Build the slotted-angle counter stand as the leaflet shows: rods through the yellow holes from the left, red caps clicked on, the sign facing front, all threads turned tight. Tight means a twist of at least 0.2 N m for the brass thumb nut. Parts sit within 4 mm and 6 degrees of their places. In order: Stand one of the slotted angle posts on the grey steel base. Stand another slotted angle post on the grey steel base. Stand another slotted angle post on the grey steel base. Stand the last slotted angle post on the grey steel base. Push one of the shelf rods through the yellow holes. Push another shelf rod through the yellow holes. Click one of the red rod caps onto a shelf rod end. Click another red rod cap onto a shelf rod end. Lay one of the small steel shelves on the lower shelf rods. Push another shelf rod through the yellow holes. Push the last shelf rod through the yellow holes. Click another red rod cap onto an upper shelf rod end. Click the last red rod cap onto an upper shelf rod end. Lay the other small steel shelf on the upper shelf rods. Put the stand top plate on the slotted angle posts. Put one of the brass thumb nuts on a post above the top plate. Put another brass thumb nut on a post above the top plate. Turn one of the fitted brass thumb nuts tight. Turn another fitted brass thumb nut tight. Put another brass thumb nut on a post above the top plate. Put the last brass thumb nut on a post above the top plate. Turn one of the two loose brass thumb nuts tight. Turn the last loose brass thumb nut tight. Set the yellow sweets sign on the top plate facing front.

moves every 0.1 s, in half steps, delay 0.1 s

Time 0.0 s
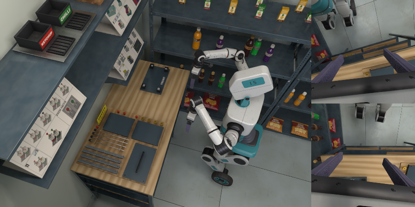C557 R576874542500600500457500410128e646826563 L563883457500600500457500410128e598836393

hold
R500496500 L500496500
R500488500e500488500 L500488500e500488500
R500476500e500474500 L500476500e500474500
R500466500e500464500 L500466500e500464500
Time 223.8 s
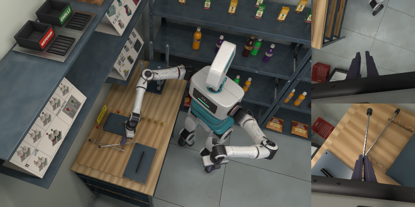C557 R446910429462587470475522594005e487831521 L581857368502600501599498516016e650814379

R560484474506466503500
R559484472506464503500
R559484472506464503500
R559484472506466503500e507486491
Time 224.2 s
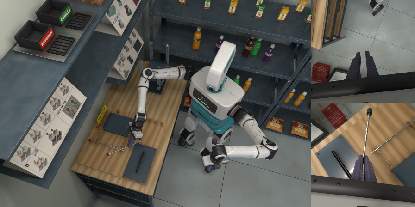C557 R459906423468588465450516585005e488829520 L581857367502600501599498516016e650814379

R561484471504466504500e509482487
R560482474505466506500e507488487
R560482476507466505500e506492485
R560484474506466503500e508492483
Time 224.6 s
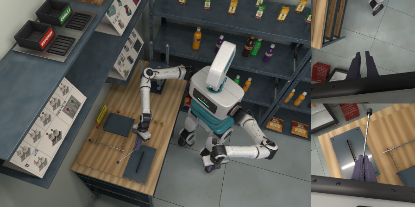C557 R472903417475589461429510569005e490826517 L581857368502600501599498516016e650814379

R560484474506466503500
R560484474506466503500
R560484474504466504500
R560484474504466504500
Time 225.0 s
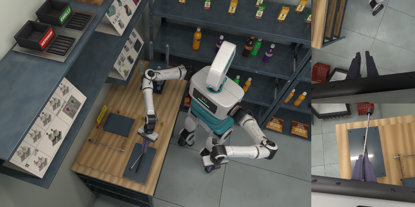C557 R486899411483590460412505548005e492825512 L581857367502600501599498516016e650814379

R560484476506466503500
R560482476506466503500
R560484476504466504500
R558484476504468504500
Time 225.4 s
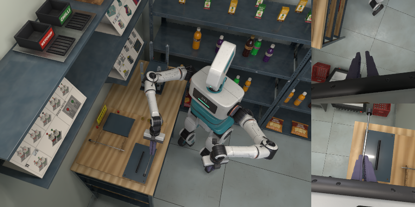C557 R499896406491592461403500523005e495824506 L581857367502600501599498516016e650814379

R544488481502474504500
R529492489502482502500
R514496495
R504498498500498500500
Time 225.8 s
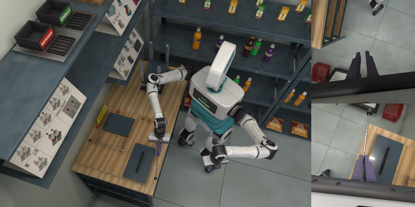C557 R506894403495592462400498509005e497824502 L581857367502600501599498516016e650814379

hold
R500500500
hold
B500500495
B500500486
B500500477
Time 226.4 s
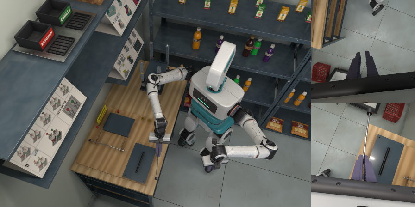C557 R505894404494592462401498510005e497824504 L580857368502600501599498515016e648814378

R498500502 B500500468
R498500502 L498500500 B500500459
B500500451
L498500502 B500500444
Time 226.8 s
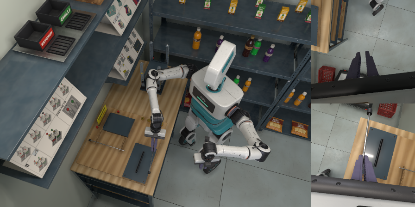C557 R495894416490592463402498521005e498824519 L565857372502600501600498504016e632814375

L498500502 B500500438
R498498502 B500500432
B500500428
B500500425
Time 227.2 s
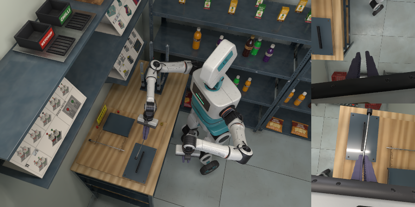C557 R480894441483592465408498540005e504824542 L540857384502600501599498484016e605814373

B500500423
B500500422
B500500422
B500500423
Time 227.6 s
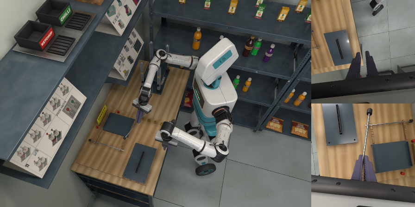C557 R469894474475592470421498561005e516824566 L513857404503600500592498461016e574814378

B500500426
B500500430
B500500434
B500500440
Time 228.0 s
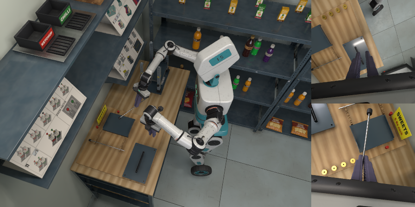C557 R466894507469592477436498577005e533824585 L494857429503600500581498441016e547814389

R500500498 B500500447
B500500454
B500500462
B500500471
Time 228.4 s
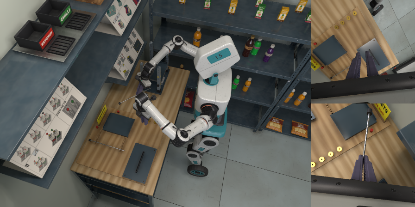C557 R469894530466592482450498586005e546824596 L483857448502600499571498429016e531814400

R500500498 B500500480
L502500498 B500500490
R500500496 L502500496
hold
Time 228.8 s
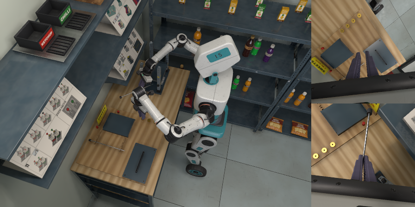C557 R470894537465592484454498589005e549824598 L481857455502600499567498426016e528814403

hold
hold
hold
R496494500502486502500 L490512515516502500520
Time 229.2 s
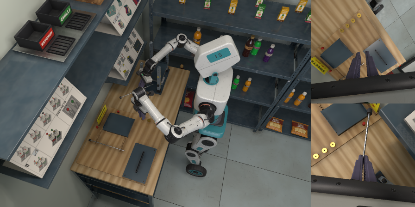C557 R470894536465592484454498589005e549824598 L481857454502600499567498426016e528814402

R494488501504472504500 L479522530532506503500
R492486501505468506500 L476526535536506502500
R492484503503470506500 L476526535536506502500
R492486503503470506500 L476524537537506504500
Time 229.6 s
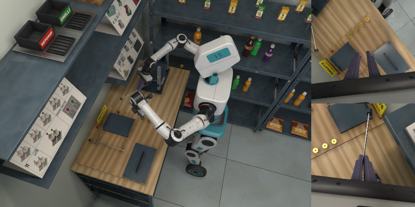C557 R469891536466592480437494578005e549826599 L477862460502598521564515425036e528822397

R492486501505468506500 L476522535537506504500
R492486501504468504500 L477522535538506502500
R492486503504470504500 L477522535538506502500
R492486503505470506500 L476522535537506504500
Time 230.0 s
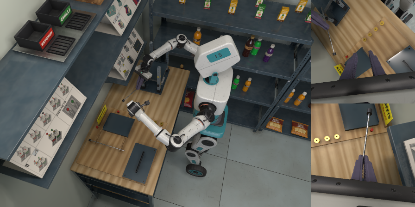C557 R467888537469591474421490560005e548828599 L471867468502588548560538429036e529830393

R494486503505468506500 L477520533537506504500
R494486501505468506500 L477518533538506502500
R492488501505470506500 L477520533538506502500
R494490503502478504500 L477520531537506504500e494524501
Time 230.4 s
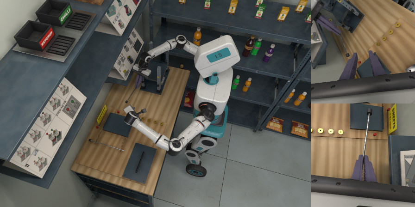C557 R466885537472591470409484538005e547829598 L466872476503570571556558440036e529838392

R496492502500484502500 L477518531537506504500e490526505
L477516533536506502500
L477518531536506502500
L477518531536506502500
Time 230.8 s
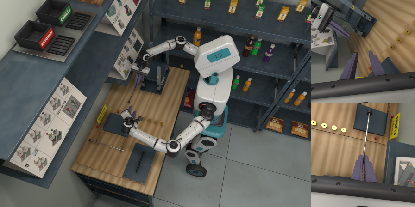C557 R465884538474591468406483529005e547830597 L461876483506548588552573456036e525845394

L479518528536504502500
L479516528537506504500
L479516526537506504500
R500500500 L484512520528504501500
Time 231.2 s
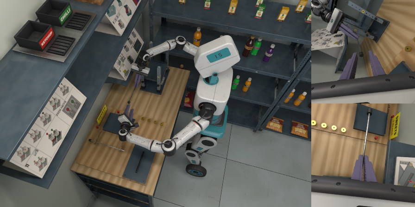C557 R465884538474591468406483529005e547830597 L456880489510522597548584476036e519855402

R500500500500498500500 L491508513516502500500
L497502506508500501500
R502500500500500500500 L498500502
hold
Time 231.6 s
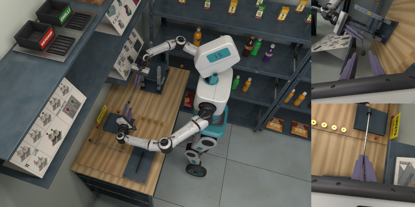C557 R465884538474591468406483528005e547830597 L454881492511510599548587486036e518859405

hold
R504494502 L503502512
R510492503 L505502526
R511494507 L505502532
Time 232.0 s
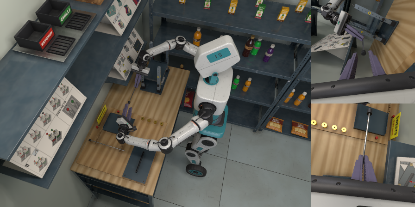C557 R466883538474591468406483529005e548829598 L455881494511510599548587486036e518859406

R505498512 L505502530498500500500
R503500514 L505502530
R503500514 L505500528e493494507
L505500530
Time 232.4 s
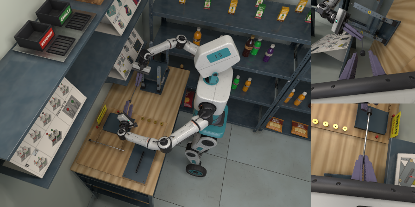C557 R467883540474591468406483529005e549829601 L456882500511511599548587485036e517859407

L505502526500500500500
L504502516
hold
hold
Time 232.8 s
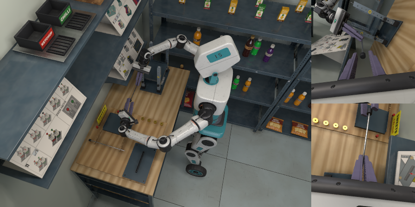C557 R467883541474591468406483529005e549829601 L457882505511511599548587485036e516859408

L500500500500500500464
hold
hold
hold
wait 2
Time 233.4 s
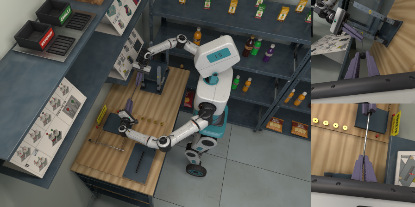C557 R467883541474591468406483529005e549829601 L457882505511511599548587485017e516859408

hold
hold
R500500500500500500517
hold
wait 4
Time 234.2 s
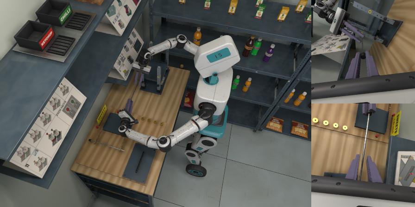C557 R467883541474591468406483529022e549829601 L457882505511511599548587485017e516859408

R507480507 L503500510
R516444518502500500500 L509500529
R519416524506502497500 L517500546
R516410522514502495500 L520500552
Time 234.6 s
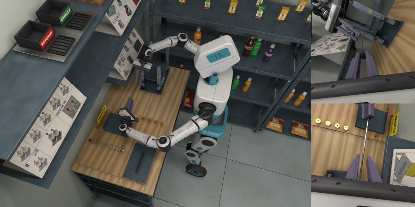C557 R470872544474592470406483529022e551824601 L459882511511511599548587485017e516860409

R510418515521504492500 L520500560
R505430512527504491500 L521502570e488500521
R505448512531504491500 L525500580e485500528
R503472512531506491500 L525500584e485504532
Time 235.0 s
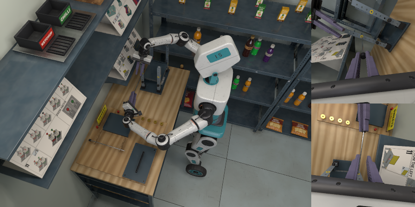C557 R472856547480597489405484528022e549813587 L464882526511511599548587485017e513860413

R503488510531506491500 L527500584e484506536
R503496510531506489500 L525500584e486508538
R503500508527504491500 L527500584e483506544
R501500506521502494500 L525502584e487514546
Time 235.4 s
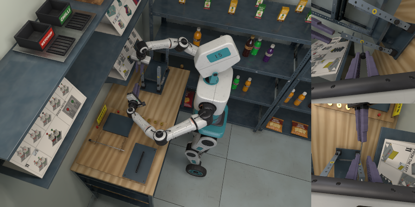C557 R472855549488599512405485528022e546811570 L469882545511511599548587485017e510862422

R501500506514502497500 L525500584
L525500584
L521500564
L509500529
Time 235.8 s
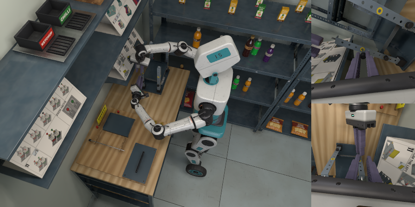C557 R472855550490598518405485528022e546812565 L475882563511511599548587485017e507864433

hold
hold
L500500500
hold
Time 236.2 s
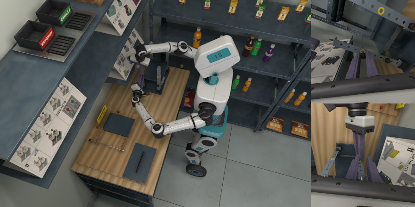C557 R472855550489598518405485528022e546812565 L475882563511511599548587485017e507864434

hold
hold
hold
L500500504
L499500508
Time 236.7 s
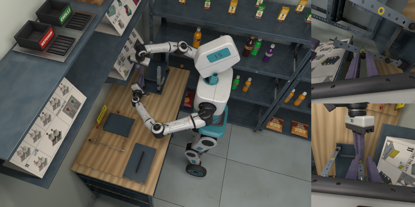C557 R472855550489598518405485528022e546812565 L475882564511511599548587485017e507864434

L501500510
L503500512
L503500514
L503500512
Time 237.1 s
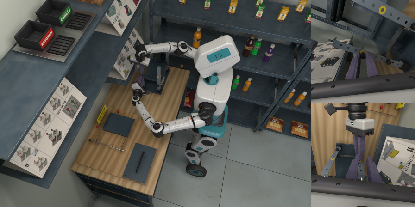C557 R472855550489598518405485528022e546812565 L475882566511511599548587485017e507864436

L503500506
hold
L500500500
hold
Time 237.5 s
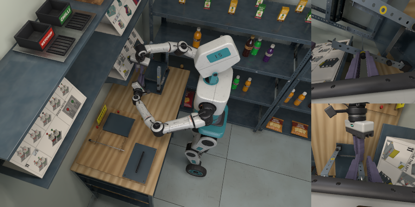C557 R472855550489598518405485528022e546812565 L476882567511511599548587485017e507864436

L500500502
L503500508
L503500512500500500517
hold
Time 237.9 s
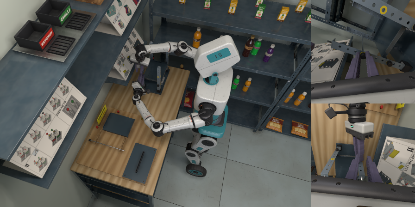C557 R472855550489598518405485528022e546812565 L476882568512511599548587485017e506865438

L500500502
hold
hold
hold
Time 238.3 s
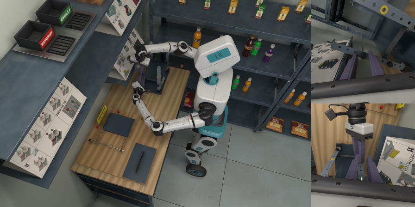C557 R472855550489598518405485528022e546812565 L476882569511511599548587485034e506865438

L500498498
L498498484
L497496468
L496496460
L496496464
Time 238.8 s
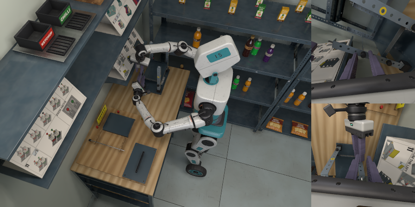C557 R472855550489598518405485528022e546812565 L476882564511511599548587485034e507864433

L500498478
hold
hold
hold
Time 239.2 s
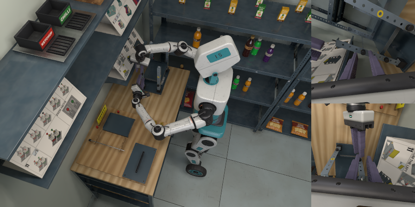C557 R472855550489598518405485528022e546812565 L475881560511511599548587485034e508864430

B500500501
B500500505
B500500513
B500500523
R500498496 L498500498 B500500532
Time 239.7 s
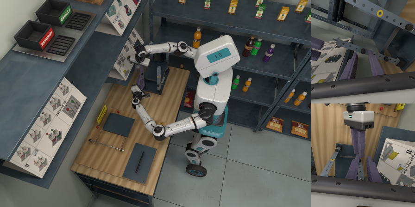C557 R471855546489598517405485526022e543812562 L474881556509511599548587486034e511864426

B500500540
R500500498 L500500498 B500500548
L500500498 B500500556
B500500562
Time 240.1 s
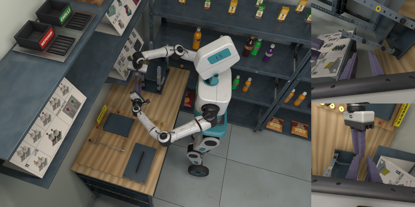C557 R467855527487598516402485513022e535812551 L468881537495511599549587493034e523864413

R500500498 L500500498 B500500567
B500500571
B500500575
B500500578
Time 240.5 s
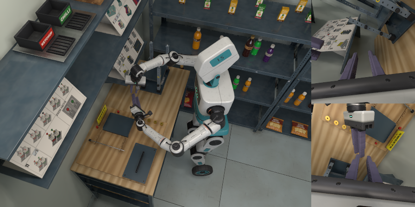C557 R465855496484598513402485492022e527812533 L464881506474511596550587504034e545864395

R502500498 B500500579
B500500578
B500500577
B500500575
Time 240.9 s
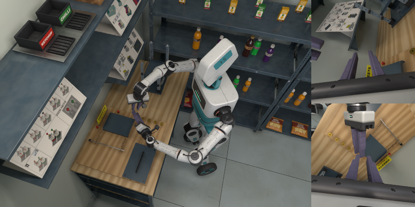C557 R471855460481598508407485468022e522812512 L467881470452511587547587516034e573864383

B500500572
B500500567
B500500562
R498500500 B500500556
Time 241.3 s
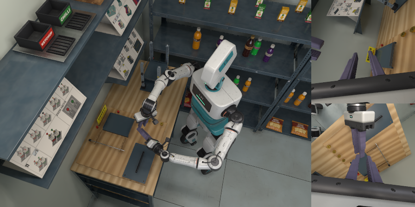C557 R484855431480598504416485448022e522812493 L478881440434511574543587526034e599864378

B500500548
R498500502 B500500540
L498500502 B500500532
B500500523
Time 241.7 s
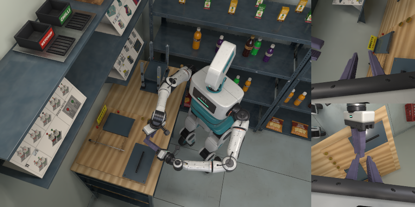C557 R495855414479598501424485437022e523812482 L488881421424511564539587531034e615864377

B500500514
R498500502 L498500502
hold
hold
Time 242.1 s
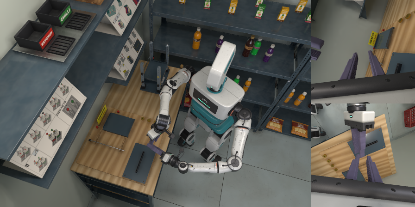C557 R498855410479598500426485434022e523812480 L491881417422511561538587533034e618864377

hold
hold
hold
R498502500500502500500
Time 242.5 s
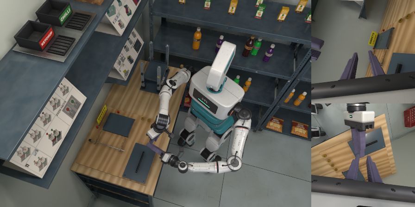C557 R498855410479598500426485434022e523812480 L491881418422511561538587533034e618864377

R485514506494516499500
R471526509490528499500
R463530514488534497500
R465530512486536497500
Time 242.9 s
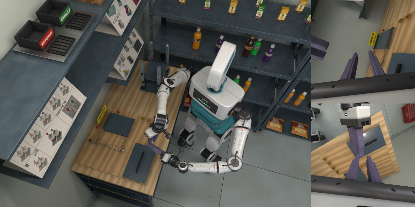C557 R494859411480598498418482446022e516812485 L491881418422511561538587533034e618864377

R465530512486536497500
R465532512488534497500
R465532512488534497500
R465530512488536499500
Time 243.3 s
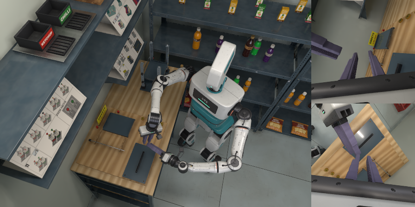C557 R486866414480598493406479473022e507814493 L491881418422511561538587533034e618864377

R465530512486536499500
R465530512486534497500
R463530512488534497500
R463530512488534497500
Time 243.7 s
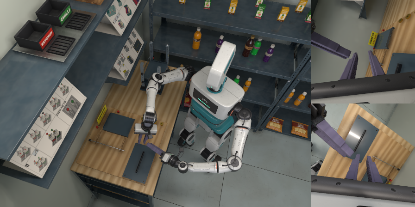C557 R478872417479597489402479502022e501817499 L491881418422511561538587533034e618864377

R465530512488534497500
R465530512488534499500
R465530512486534499500
R465530512486536497500
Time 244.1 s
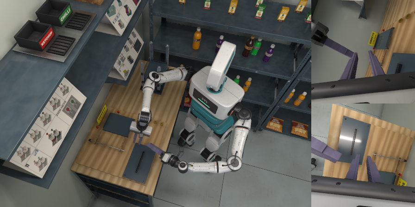C557 R470879419477596485406482530022e496820504 L491881418422511561538587533034e618864377

R463530514488536497500
R463530514488534499500
R463528512486534499500
R463528512486534497500
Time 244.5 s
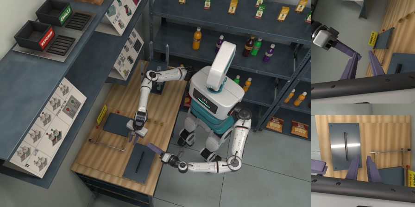C557 R462886422474595482418488556022e493823509 L491881418422511561538587533034e618864377

R463530514488534497500
R463532512488534499500
R463530512488536499500e493510511
R463530514488536497500e495508509
